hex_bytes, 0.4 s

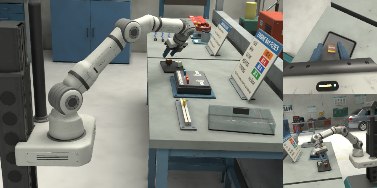R 161 539 2115, -35 77 54, 84 -1 55, 40. Base. Camera 607, 1 34 94, 100 -3 0

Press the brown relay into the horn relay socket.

8047FC800800800800A237EE8077EF
